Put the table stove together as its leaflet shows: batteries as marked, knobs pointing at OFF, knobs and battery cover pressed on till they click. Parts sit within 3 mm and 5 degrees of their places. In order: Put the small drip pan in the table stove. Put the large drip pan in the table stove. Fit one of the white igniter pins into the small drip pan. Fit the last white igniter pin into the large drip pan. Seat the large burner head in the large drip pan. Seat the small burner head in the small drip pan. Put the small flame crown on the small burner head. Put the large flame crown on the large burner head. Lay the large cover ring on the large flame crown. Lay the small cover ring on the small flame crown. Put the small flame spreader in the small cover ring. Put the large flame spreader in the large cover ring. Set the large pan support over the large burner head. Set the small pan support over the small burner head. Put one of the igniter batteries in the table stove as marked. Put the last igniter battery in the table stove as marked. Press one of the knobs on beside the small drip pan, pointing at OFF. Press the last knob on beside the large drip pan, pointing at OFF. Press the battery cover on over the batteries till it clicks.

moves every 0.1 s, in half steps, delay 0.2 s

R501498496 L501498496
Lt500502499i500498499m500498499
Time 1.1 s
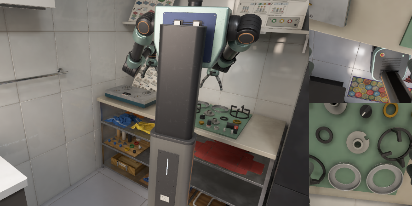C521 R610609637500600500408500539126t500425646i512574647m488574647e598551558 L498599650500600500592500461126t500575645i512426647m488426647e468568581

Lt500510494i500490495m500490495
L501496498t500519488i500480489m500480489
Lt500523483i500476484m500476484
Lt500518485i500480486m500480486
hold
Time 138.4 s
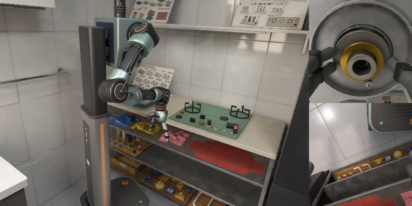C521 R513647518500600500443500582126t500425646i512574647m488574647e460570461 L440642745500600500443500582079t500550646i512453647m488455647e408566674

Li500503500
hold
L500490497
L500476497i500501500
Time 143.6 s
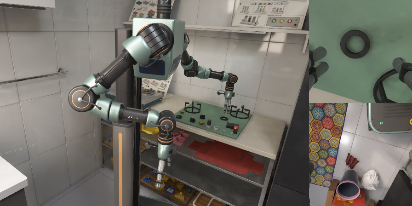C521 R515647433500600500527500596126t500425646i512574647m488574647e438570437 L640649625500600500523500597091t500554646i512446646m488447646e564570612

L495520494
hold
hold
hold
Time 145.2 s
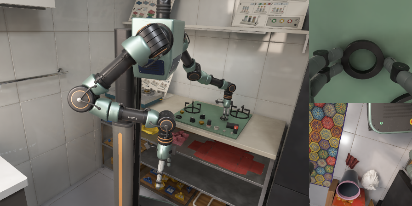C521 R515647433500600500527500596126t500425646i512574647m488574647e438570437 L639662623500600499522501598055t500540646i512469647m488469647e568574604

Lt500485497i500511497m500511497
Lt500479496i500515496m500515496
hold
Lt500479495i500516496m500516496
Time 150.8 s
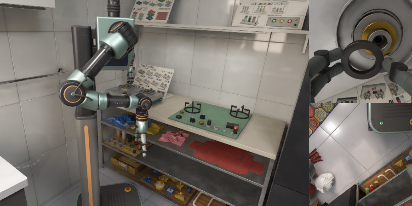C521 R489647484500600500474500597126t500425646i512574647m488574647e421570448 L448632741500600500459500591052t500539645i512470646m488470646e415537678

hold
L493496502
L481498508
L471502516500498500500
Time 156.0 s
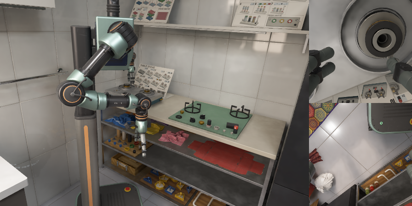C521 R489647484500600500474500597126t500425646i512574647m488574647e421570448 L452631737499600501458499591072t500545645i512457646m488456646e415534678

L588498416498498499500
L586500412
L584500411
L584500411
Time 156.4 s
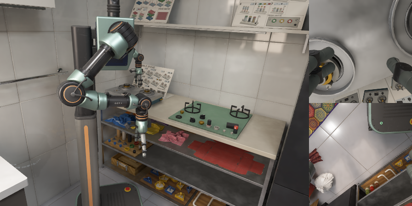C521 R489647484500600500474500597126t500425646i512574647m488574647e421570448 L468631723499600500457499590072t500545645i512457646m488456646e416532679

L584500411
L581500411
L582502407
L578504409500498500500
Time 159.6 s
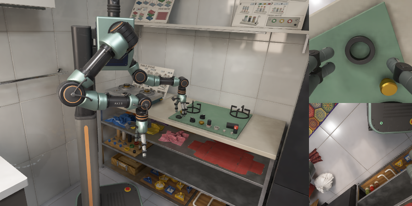C521 R490647484500600500474500597126t500425646i512574647m488574647e421570448 L554656622500600500454500589072t500545645i512456646m488456646e477587606

L492512497t500491500i500509500m500509500
L488522493t500488500i500512500m500512500
L488522493t500488500i500512500m500512500
L497512498500500497500t500488500i500512500m500512500
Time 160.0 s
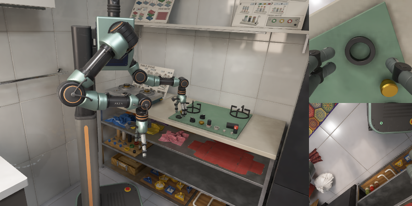C521 R490647484500600500474500597126t500425646i512574647m488574647e421570448 L553658622499600500454500589065t500541645i512460646m488460647e477587606

L498508499t500488500i500512500m500512500
L497502500t500488500i500512500m500512500
L497498500t500498500i500512500m500512500
Lt500495498i500503499m500503499
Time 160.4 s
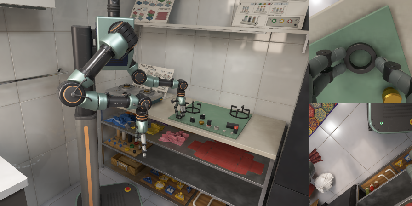C521 R490647484500600500474500597126t500425646i512574647m488574647e421570448 L553661621501600500454500589037t500528646i512474647m488474647e476587605

Lt500493498i500504498m500504498
Lt500492498i500503498m500503498
Lt500492498
Lt500492498i500506499m500506499
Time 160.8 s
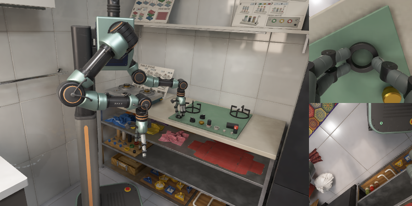C521 R489647484500600500474500597126t500425646i512574647m488574647e421570448 L553660621501600500454500589028t500524645i512479646m488479646e476587605

Lt500491497m500506498
Lt500490497i500507498m500507498
Lt500489497i500508498m500508498
hold
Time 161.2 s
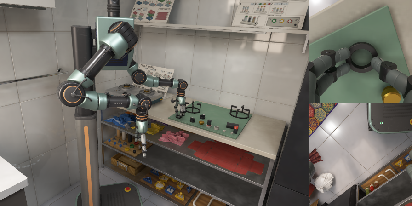C521 R489647484500600500474500597126t500425646i512574647m488574647e421570448 L553660621501600500454500589028t500523645i512478646m488478646e476587605

Lt500487496i500509497m500509497
hold
Lt500486495i500510497m500510497
hold
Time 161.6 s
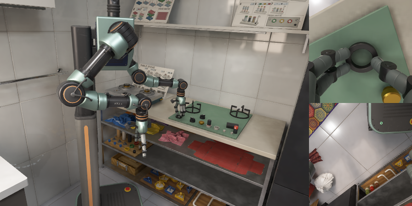C521 R489647484500600500474500597126t500425646i512574647m488574647e421570448 L553660621501600500454500589028t500523645i512478646m488478646e476587605

Lt500484494i500512496m500512496
hold
Lt500482494i500513496m500513496
hold
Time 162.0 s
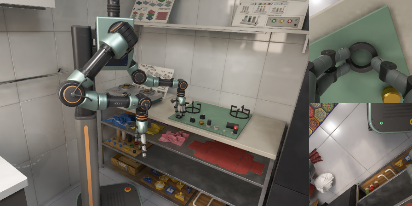C521 R489647484500600500474500597126t500425646i512574647m488574647e421570448 L553660621501600500454500589028t500523645i512478646m488478646e476587605

Lt500481493i500514495m500514495
Lt500480492i500515495m500515495
hold
Lt500478491i500516494m500516494
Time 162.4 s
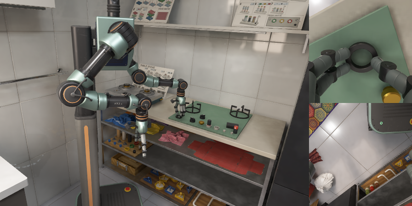C521 R489647484500600500474500597126t500425646i512574647m488574647e421570448 L553660621501600500454500589028t500523645i512478646m488478646e476587605

hold
Lt500477490i500518493m500518493
L498498499
L497492500t500475489i500519493m500519493
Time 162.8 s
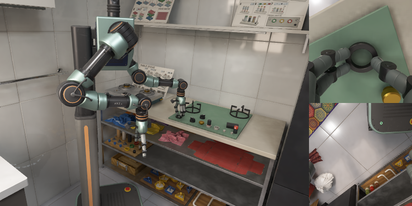C521 R489647484500600500474500597126t500425646i512574647m488574647e421570448 L553660621501600500454500589028t500523645i512478646m488478646e476587605

L494482505
L487474518t500480492i500515495m500515495
L469466542t500482493i500514495m500513495
L451460566500502500500
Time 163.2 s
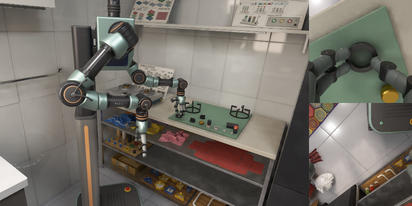C521 R490647484500600500474500597126t500425646i512574647m488574647e421570448 L553659622501600500454500589028t500523645i512478646m488478646e475588605

L438462583t500481493i500515495m500515495
L433464593t500478491i500517494m500517494
L432468594t500475489i500519493m500519493
L433470593t500474489
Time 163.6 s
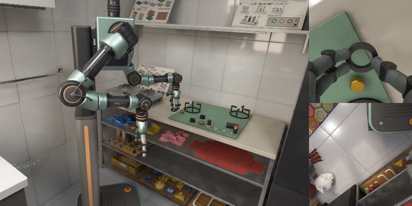C521 R489647484500600500474500597126t500425646i512574647m488574647e421570448 L542651636501600500455500589028t500523645i512478646m488478646e467591612

L432470594i500520493
L433468593500502500500
L432468591
L431468593
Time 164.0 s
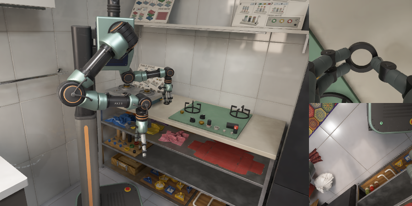C521 R490647484500600500474500597126t500425646i512574647m488574647e421570448 L531646653501600500455500589028t500523645i512478646m488478647e454591629

L432468594
L433468593500502500500
L433468593
L432468594
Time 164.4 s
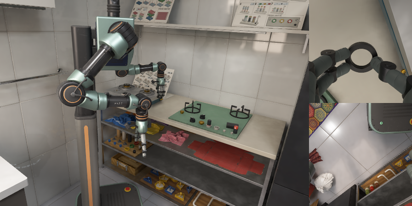C521 R489647484500600500474500597126t500425646i512574647m488574647e421570448 L515639675501600500456500590028t500523645i512478647m488478647e441584647

L431472593
L429474595500502500500
L435482587
L441490583
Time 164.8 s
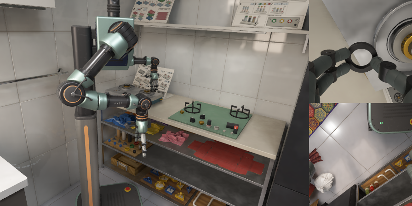C521 R489647484500600500474500597126t500425646i512574647m488574647e421570448 L501633694501600500457500590028t500523645i512478647m488478647e429569664

L456502559
L470508540502500501500
L487506518
hold
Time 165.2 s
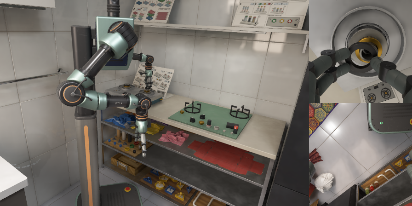C521 R489647484500600500474500597126t500425646i512574647m488574647e421570448 L491632709501600499457501591028t500523645i512478647m488478647e423557671

hold
hold
hold
hold
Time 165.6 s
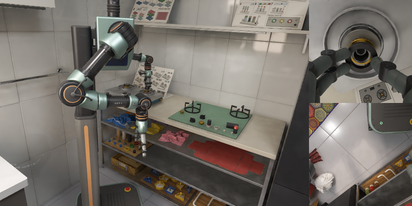C521 R489647484500600500474500597126t500425646i512574647m488574647e421570448 L490633711500600500458500591028t500523645i512478647m488478647e423557671

L499498494
L500496493
L501496496
hold
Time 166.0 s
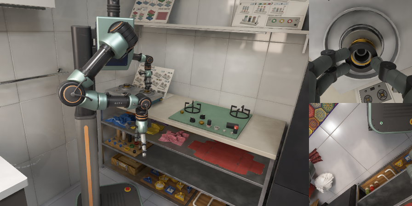C521 R489647484500600500474500597126t500425646i512574647m488574647e421570448 L490633711500600500458500591028t500523645i512478647m488478647e423557671

hold
L498500499
L499500502
L499500502
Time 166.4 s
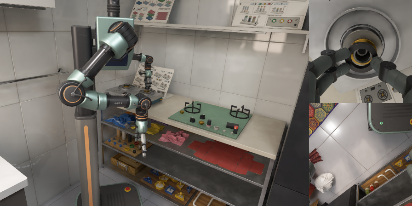C521 R489647484500600500474500597126t500425646i512574647m488574647e421570448 L490633711500600500458500591028t500523645i512478647m488478647e423557671

hold
hold
hold
hold
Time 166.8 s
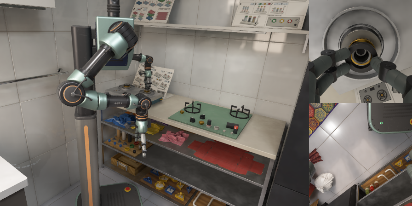C521 R489647484500600500474500597126t500425646i512574647m488574647e421570448 L490634711500600500458500591028t500523645i512478647m488478647e423558671

L500500497
L500502497
L500506497
L498506499
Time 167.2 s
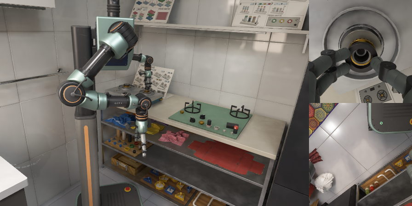C521 R489647484500600500474500597126t500425646i512574647m488574647e421570448 L490634711500600500458500591028t500523645i512478647m488478647e423558671

L498508499
L498508499
L500508497
L500504497
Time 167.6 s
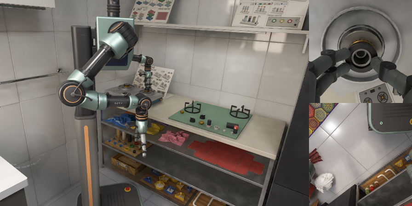C521 R489647484500600500474500597126t500425646i512574647m488574647e421570448 L490636711500600500458500591028t500523645i512478647m488478647e423559670

hold
hold
Lt500475489i500520493
Lt500484493i500512495m500512495
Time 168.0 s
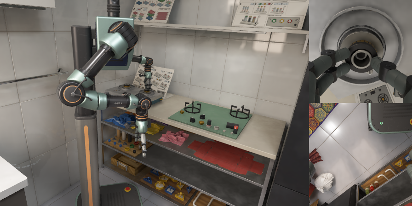C521 R489647484500600500474500597126t500425646i512574647m488574647e421570448 L490637711500600500458500591028t500523645i512478647m488478647e424560670

Lt500501499i500498499m500497499
Lt500513500i500487500m500487500
Lt500516501i500485500m500485500
hold
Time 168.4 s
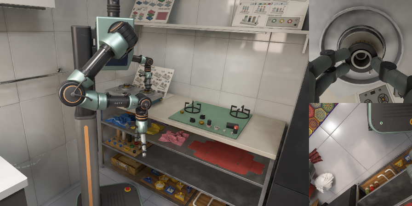C521 R489647484500600500474500597126t500425646i512574647m488574647e421570448 L489637711500600500458500591029t500523644i512477646m488477646e424560670

Lt500506500i500494500m500494500
Li500499500
L501494498
L502484497
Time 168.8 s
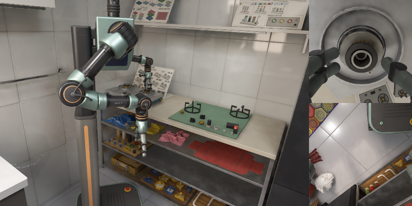C521 R489647484500600500474500597126t500425646i512574647m488574647e421570448 L489637711500600500458500591057t500538645i512463646m488464646e424560670

L507472490
L524470475500502500500
L543476455500504500500
L562488437500504500500
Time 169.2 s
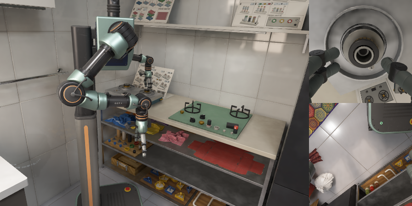C521 R489647484500600500474500597126t500425646i512574647m488574647e421570448 L491633710500600500458500591057t500537645i512464646m488464646e423559670

L575498426500504500500
L581504421500504500500
L581506421500504500500
L579508421500504500500
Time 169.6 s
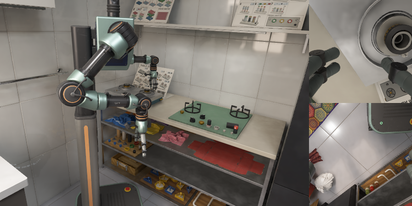C521 R489647484500600500474500597126t500425646i512574647m488574647e421570448 L504632697501600500460500592057t500538645i512464646m488464646e430567666

L577510423500504500500
L577510423500504500500
L579510421500506500500
L577510423
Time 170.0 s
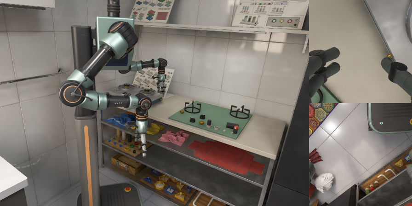C521 R489647484500600500474500597126t500425646i512574647m488574647e421570448 L520634681500600500463500593057t500537645i512464646m488464646e444579654

L576510425500504500500
L577510423500504500500
L576510422500506500500
L579510421
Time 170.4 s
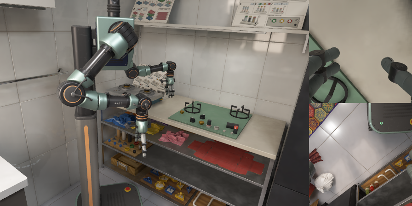C521 R490647484500600500474500597126t500425646i512574647m488574647e421570448 L537637666500600499466501594057t500537645i512464646m488464646e461585639

L577512423501504498500
L572514427501504498500
L563522435500504500500
L545538453
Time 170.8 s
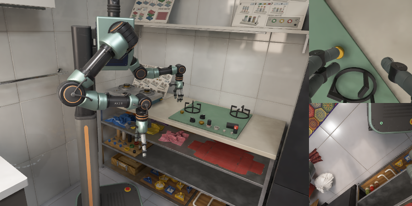C521 R490647484500600500474500597126t500425646i512574647m488574647e421570448 L553640650500600500469500595057t500537645i512464646m488464646e476583626

L525552474501502498500
L507550490
L501540498
L499520502
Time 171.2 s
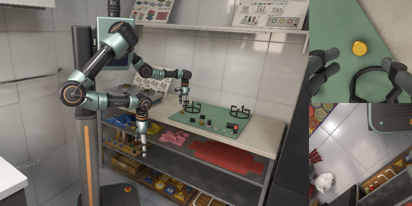C521 R490647484500600500474500597126t500425646i512574647m488574647e421570448 L561648641500600500471500596057t500537645i512464646m488464646e486579619

L497506500
hold
hold
hold
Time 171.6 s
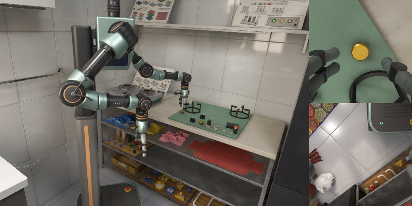C521 R489647484500600500474500597126t500425646i512574647m488574647e421570448 L561652641500600500471500596057t500537645i512464646m488464646e487578619

hold
L498498503
hold
hold
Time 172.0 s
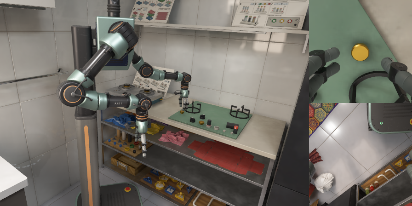C521 R490647484500600500474500597126t500425646i512574647m488574647e421570448 L561652641500600500471500596057t500537645i512464646m488464646e486578619

hold
L496520499t500492500i500508500m500508500
L494538498t500488500i500512500m500512500
L495540496t500488500i500512500m500512500
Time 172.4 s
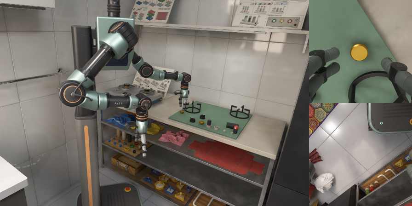C521 R490647484500600500474500597126t500425646i512574647m488574647e421570448 L561653642500600500471500596057t500537645i512464646m488464646e486578619

L498524499t500489500i500512500m500512500
L498512499t500489500i500512500m500512500
Li500508500m500508500
Lt500496499i500502499m500503499
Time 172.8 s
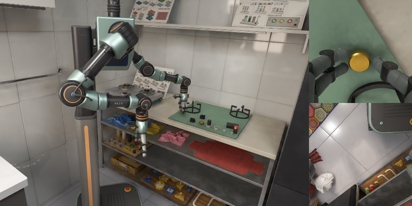C521 R490647484500600500474500597126t500425646i512574647m488574647e421570448 L561660641500600500471500596029t500523645i512478646m488477647e488577620

L497498500t500490496i500505497m500507497
Lt500484493i500510496m500512495
hold
Lt500484494i500512496m500515495
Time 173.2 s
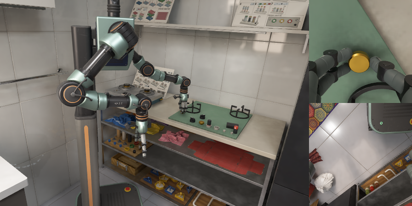C521 R489647484500600500474500597126t500425646i512574647m488574647e421570448 L561660641500600500471500596023t500520645i512481646m488479647e488576619

hold
hold
L500480500
L498462503
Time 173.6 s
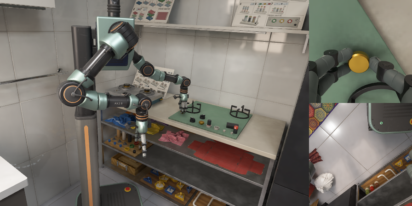C521 R490647484500600500474500597126t500425646i512574647m488574647e421570448 L561660642500600500471500596022t500519645i512482646m488480646e488577620

L486448512
L468444526
L446450549
L429460569
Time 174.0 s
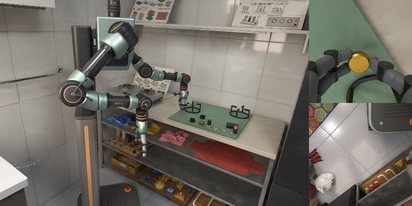C521 R490647484500600500474500597126t500425646i512574647m488574647e421570448 L559653643500600500471500596022t500519645i512482646m488480646e485579620

L420470577
L416472582499502502500
L416474579
L416472579
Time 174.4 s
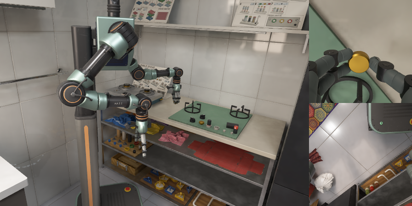C521 R489647484500600500474500597126t500425646i512574647m488574647e421570448 L545645657501600500471500596022t500519645i512482646m488480646e472585628

L416472579
L416472579500502500500
L416472579
L416472579
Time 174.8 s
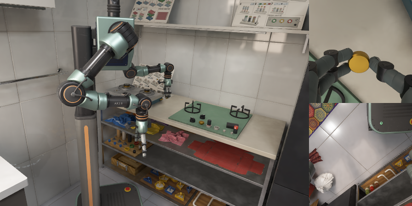C521 R489647484500600500474500597126t500425646i512574647m488574647e421570448 L528640673500600500472500596022t500519645i512482646m488480646e457585642

L415472581
L416472579500502500500
L416472579
L417476578
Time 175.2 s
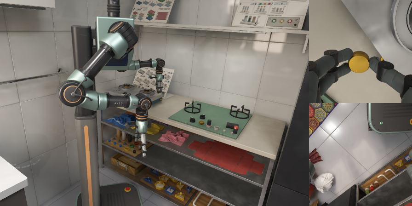C521 R489647484500600500474500597126t500425646i512574647m488574647e421570448 L511634690500600500473500596022t500519645i512482646m488480646e440577657

L418484576
L427492568
L446504549
L467512530500502500500
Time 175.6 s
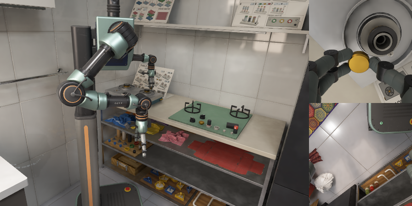C521 R489647484500600500474500597126t500425646i512574647m488574647e421570448 L495631706500600500474500596022t500519645i512482646m488480646e426562669

L486510512
hold
L500498497
hold
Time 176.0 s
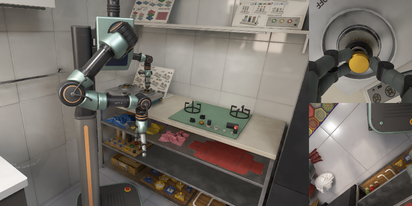C521 R489647484500600500474500597126t500425646i512574647m488574647e421570448 L489633712500600499475501597022t500519645i512482646m488480646e423557671

hold
hold
L501498496
hold
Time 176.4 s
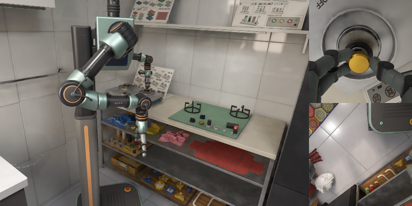C521 R489647484500600500474500597126t500425646i512574647m488574647e421570448 L489633712500600500475500597022t500519645i512482646m488480646e423557671

L501496496
hold
hold
hold
